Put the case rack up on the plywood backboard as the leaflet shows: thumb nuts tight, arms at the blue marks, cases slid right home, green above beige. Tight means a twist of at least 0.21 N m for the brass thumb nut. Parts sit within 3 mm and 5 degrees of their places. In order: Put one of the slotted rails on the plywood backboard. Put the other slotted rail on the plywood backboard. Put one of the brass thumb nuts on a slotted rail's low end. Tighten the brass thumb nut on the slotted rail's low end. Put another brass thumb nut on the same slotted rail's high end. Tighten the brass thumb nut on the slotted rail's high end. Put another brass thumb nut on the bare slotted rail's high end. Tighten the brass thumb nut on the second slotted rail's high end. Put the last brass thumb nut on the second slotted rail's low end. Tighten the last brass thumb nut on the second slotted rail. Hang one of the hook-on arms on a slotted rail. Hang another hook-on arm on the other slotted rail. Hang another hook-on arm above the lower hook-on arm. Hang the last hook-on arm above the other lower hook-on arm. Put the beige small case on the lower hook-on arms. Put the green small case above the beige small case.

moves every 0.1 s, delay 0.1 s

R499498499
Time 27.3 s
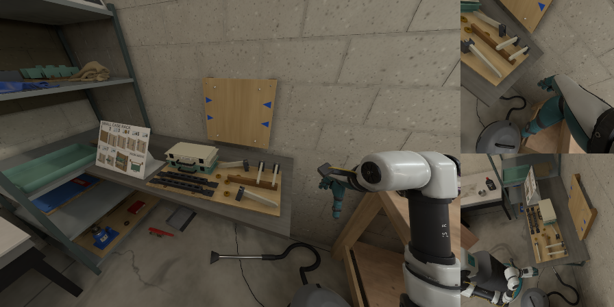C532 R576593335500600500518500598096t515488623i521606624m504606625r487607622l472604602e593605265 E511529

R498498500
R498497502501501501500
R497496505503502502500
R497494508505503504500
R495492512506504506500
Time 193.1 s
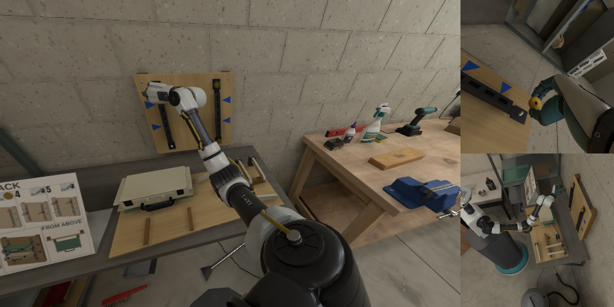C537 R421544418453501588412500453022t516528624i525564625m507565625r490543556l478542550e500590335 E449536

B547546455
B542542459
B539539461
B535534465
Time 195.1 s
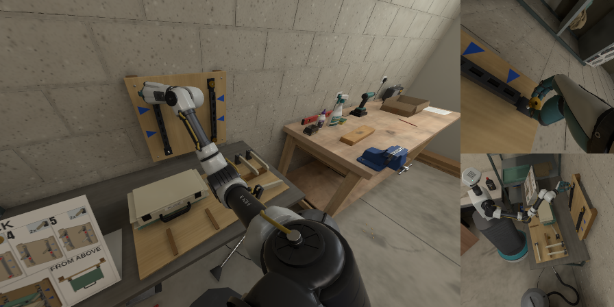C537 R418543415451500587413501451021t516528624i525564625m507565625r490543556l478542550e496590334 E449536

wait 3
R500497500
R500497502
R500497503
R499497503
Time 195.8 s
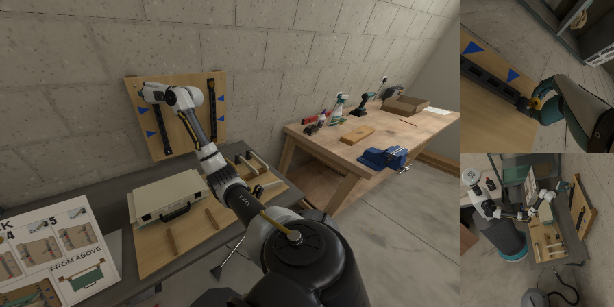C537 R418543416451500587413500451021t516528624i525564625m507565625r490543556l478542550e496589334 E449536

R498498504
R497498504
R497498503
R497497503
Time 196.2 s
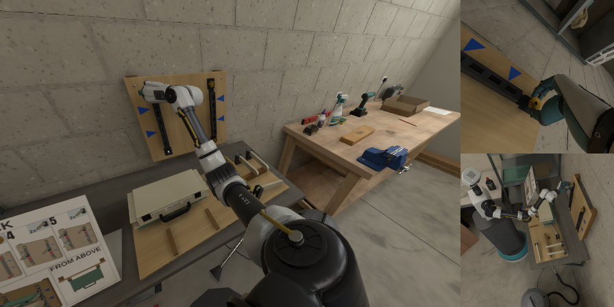C537 R417543418451500587413501451021t516528624i525564625m507565625r490543556l478542550e495587334 E449536

R498498503
R498498503
R497497503
hold
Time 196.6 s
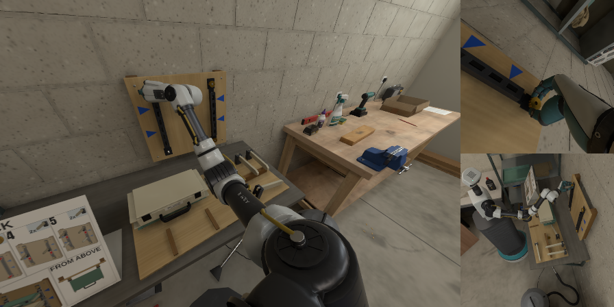C537 R416543420451500587413501451021t515528624i525564625m507565625r490543556l478542550e493586335 E449536

hold
R500498499
hold
hold
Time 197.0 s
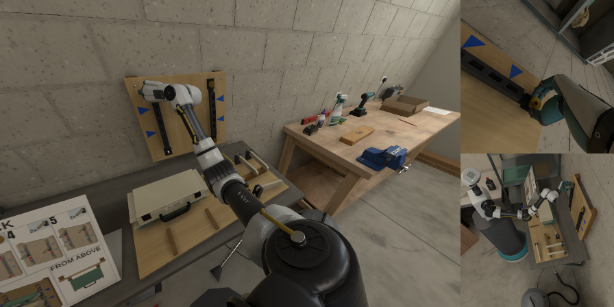C537 R416543421451500587413501451021t515528624i525564625m507565625r490543556l478542550e493585335 E449536

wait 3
R499497500t501520494i498493498m499488495
R498497501t500501500i500499500m500499500
Rt500498500i500502500m500502500
R499498501t500497500i500504500m500504500
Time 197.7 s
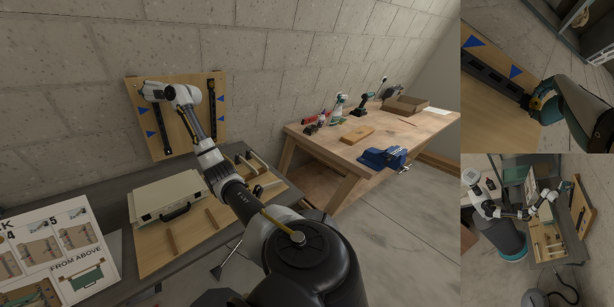C537 R416543421451500587413501451023t516527624i525564625m507565625r490543556l478542550e493585335 E449536

Rt500491499i500511500m500510500r500499502l500499501
R501498497t499491499i500512500m500510500r500497503l501498505
R506497488t499494500i499506500m500506500r500498506l500498504
R512495481501500499500t500499500r500499504l501498506
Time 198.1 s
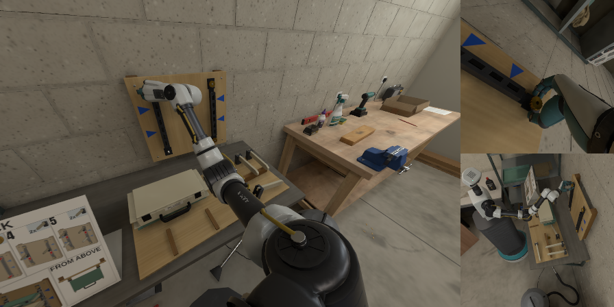C537 R416543421451500587413500451040t515519624i525574625m507574625r490542557l478541552e493585334 E449536

R520486484503502495500
R525476492506505491500r500500502l501500504
R526471501508507489500r500500502l500500502
R524472507508507489500r500500502l500500502
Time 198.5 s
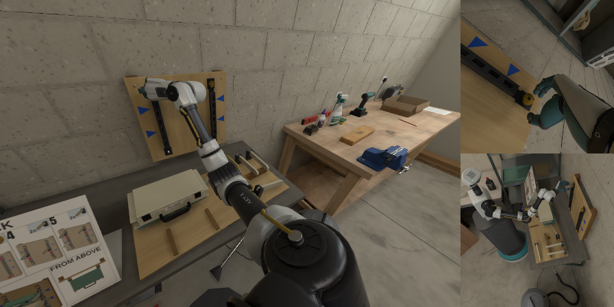C537 R423538416454500589412508454043t515518624i524575625m507576625r490541562l479539558e497587335 E449536

R519477508506507490500r500500502
R515482507505506492500r500500502
R508489503r500500502
hold
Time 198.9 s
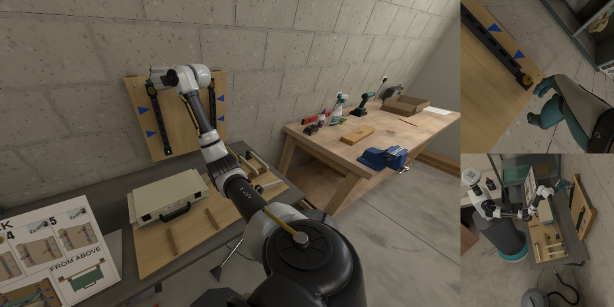C537 R431530420462497592410524464043t515518624i524575625m507576625r490540564l478539560e495581337 E449536

hold
hold
Rt504503501i500504501
Rt529517498i501517500m500512503r500499507l500500501
Rt549538486i502542492m499539501r498507532l500500514
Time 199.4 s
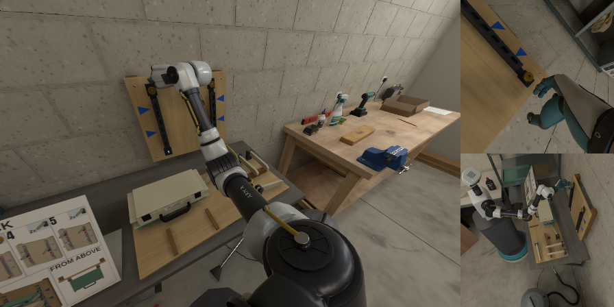C537 R432529420463497593410525465043t516518624i524576625m507576625r490540566l478539560e495580338 E449536

Rt548557469i502557478m498560490r494547553l493523540
Rt520565456i501545476m498560476r490592533l483565536
Rt491553462i500523483m498538477r490593501l480580510
Rt486529479i500508492r499555483l487558488
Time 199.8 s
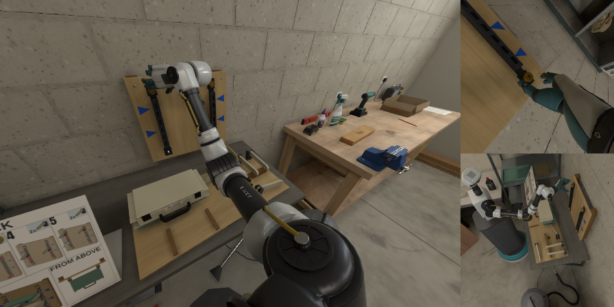C537 R432529420463497593410525465046t574573596i526633608m505635618r483584621l473561600e495580338 E449536

Rt492508495i500502499m500503497l497519490
Rt497496506i501493507m500475517r503492506l500503498
Rt493488514i502485512m500419517r504446517l502483511
Rt484483516i503477516m501394478r507406490l511440508
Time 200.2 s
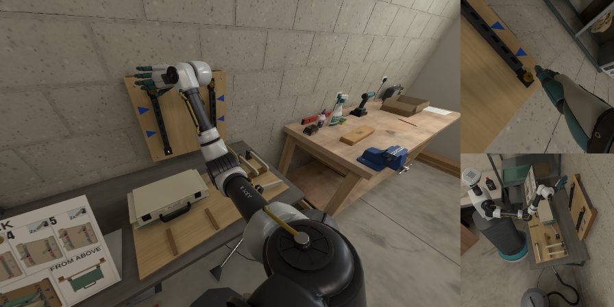C537 R432529420463497593410525465027t560600578i526639603m504646609r482636606l460617591e495580338 E449536

Rt477483512m501421441r507414450l517422476
Rt482489505i501489506r504454442l513442454
Rt489494502i500491504m500497474r501491466l508480459
Rt496498500m500500493r501500491l503499484
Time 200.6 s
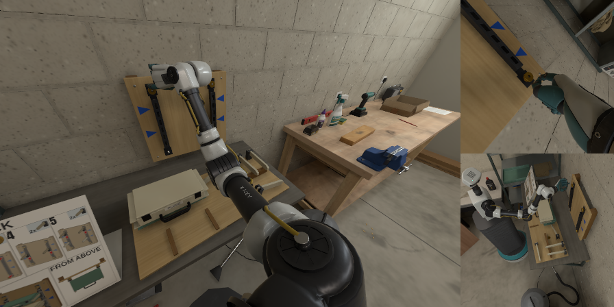C537 R432529420463497593410525465000t536582594i529616618m505540570r489536572l475538574e495580338 E449536

Rt499498501m500500498r500501494l502501495
R498498500t500498500l501501496
R495498505501500499500r500500498
R493498509r500501499
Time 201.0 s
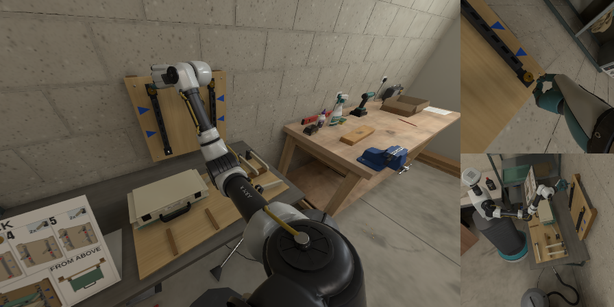C537 R432529421463497593410525465000t533579595i529610621m505540564r490537560l478537556e495580338 E449536

R493498511
R494499509
R495499506
R500501505
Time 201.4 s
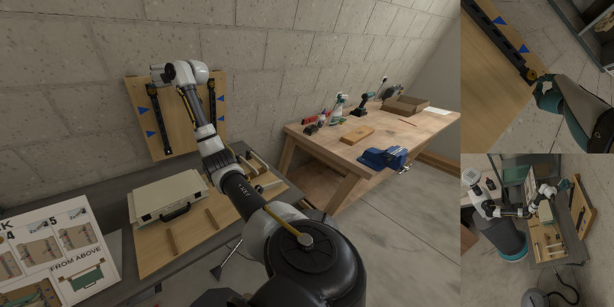C537 R429529425463496593410526465000t533578594i529610621m505540564r490538559l478538554e492576338 E449536

R506505505
R510509504
R508512502
R504514500
